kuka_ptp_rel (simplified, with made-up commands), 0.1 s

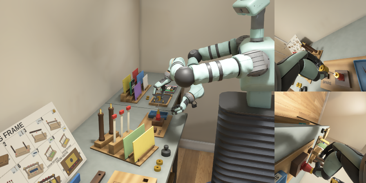R joints 80 22 -106 104 -4 -59 54, 430 116 85, 86 18 -47, -20 98 0, 8, tips 14 25 91, 15 54 92, 5 37 62. L joints 76 43 -71 108 96 -134 167, 495 130 170, 0 0 -100, -76 -65 0, 16, tips 14 -25 105, 17 -55 106, 3 -53 105. Torso joints 270. Base. Camera 202 1491 695, 28 -90 -33, -96 -30 0

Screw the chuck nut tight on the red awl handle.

R: GRIP(8.1)
R: SET_thumb({thumb_x -0.1, thumb_y -0.1, thumb_z 1.0})
R: SET_index({index_x -0.6, index_y 1.4, index_z 2.1})
L: GRIP(0.9)
